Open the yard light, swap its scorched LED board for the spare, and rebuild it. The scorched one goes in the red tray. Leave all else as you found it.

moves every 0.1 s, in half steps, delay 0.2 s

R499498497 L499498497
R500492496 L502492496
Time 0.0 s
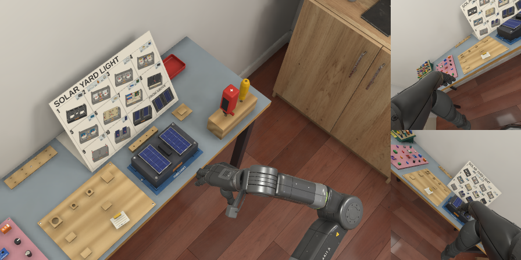C560 R535819384500600500418500558096t515488623i521606624m504606625r487607622l472604602e621813371 L482828311500600500582500442096t515512623i521394624m504394625r487393622l472396602e446778241

R502478496e508478492 L502480496e500494504
R502462494502500501500e514454487 L504464495502500501500e501484503
R502448494e521432481 L502450494e504472500
R502442494e521416476 L502444496e508466497
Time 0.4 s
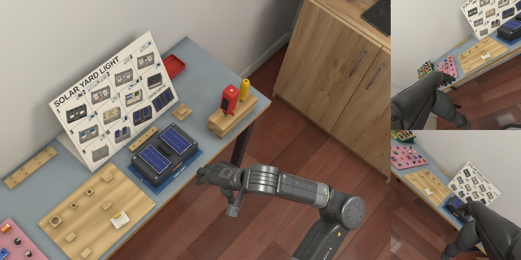C560 R535816384500600500418500557096t515488623i521606624m504606625r487607622l472604602e621810370 L483825311500600500582500443096t515512623i521394624m504394625r487393622l472396602e446777241

R501450498e517430481 L499452497e508466497
R498460499e512444488 L499460497e507468499
R497460501e511446489 L498462499e508466497
R498456499e509444489 L498458499e508464497
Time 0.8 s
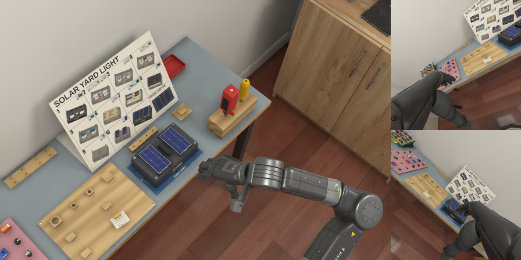C560 R536806383500600501418500557096t515488623i521606624m504606625r487607622l472604602e625794366 L483815311500600500582500442096t515512623i521394624m504394625r487393622l472396602e447771240

R497462497e508452492 L499464497e505468498
R497460497e508448492 L499460497e505466498
R496458498e508444492 L496460498e505464498
R497456501e506442492 L496456498e505462498
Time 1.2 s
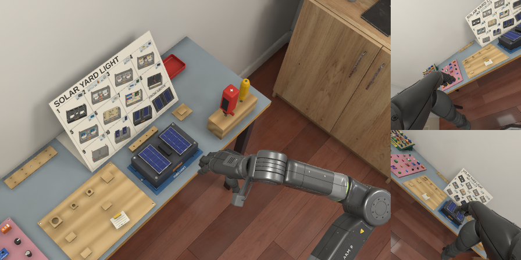C560 R536797383500600500418500557096t515488623i521606624m504606625r487607622l472604602e627782363 L483807311500600500582500443096t515512623i521394624m504394625r487393622l472396602e449764239

R496460500e505448493 L496462498e504466500
R496470498e505458498 L498472499e502470501
Re503476499 L497486501e500484504
R498496499
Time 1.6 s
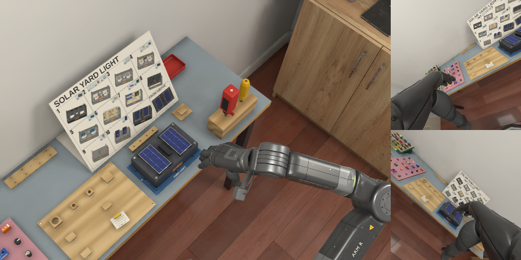C560 R535789384500600501418500558096t515488623i521606624m504606625r487607622l472604602e628769362 L483799311500600500582500443096t515512623i521394624m504394625r487393622l472396602e449756238

R498500499498500499500 L498502499498500499500
hold
hold
hold
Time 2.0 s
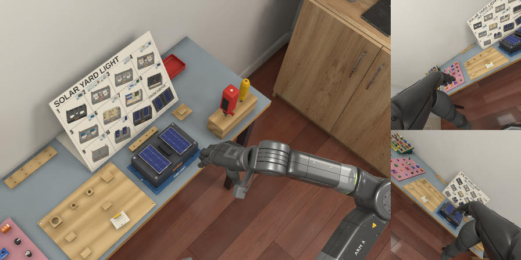C560 R535789384500600500418500558096t515488623i521606624m504606625r487607622l472604602e629766361 L483798311500600500582500443096t515512623i521394624m504394625r487393622l472396602e449755238

L500498496501500498500
L502500496502500496500
L504504495502498490500
L509506493501496483500e495506496
L515508491501494477500e493506491
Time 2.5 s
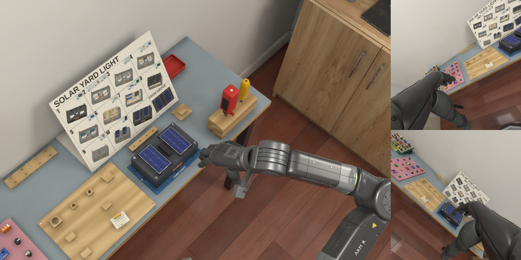C560 R535788384500600500418500558096t515488623i521606624m504606625r487607622l472604602e629766361 L483798311501600500582499443096t515512623i521394624m504394625r487393622l472396602e449755238

L520510489501492472500e491510490
L525512487502488464500e487514484
L528510486503486458500e486516481
L533506484501484452500e483520478
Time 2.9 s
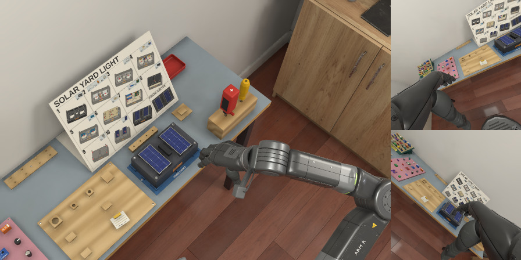C560 R535788384500600500418500558096t515488623i521606624m504606625r487607622l472604602e629766361 L487800310517599501583487446096t515512623i521394624m504394625r487393622l472396602e447757236

L538502483499480445500e482522475
L542494483499476441500e481526472
L545484482498472434500e482528471
L545476480494468428500e478536465
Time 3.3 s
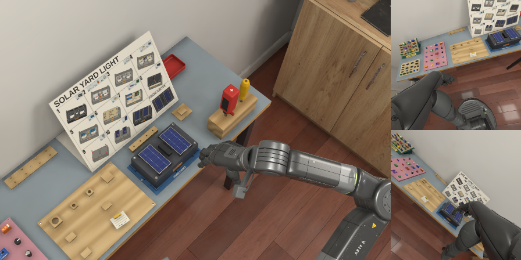C560 R535788384500600500418500558096t515488623i521606624m504606625r487607622l472604602e629766361 L495802307549587506580458456096t515512623i521394624m504394625r487393622l472396602e444761231

L542464483492464423500e480536461
L537452485489462419500e481536457
L528438486485460413500e484536452
L516426487480458409500e486536451
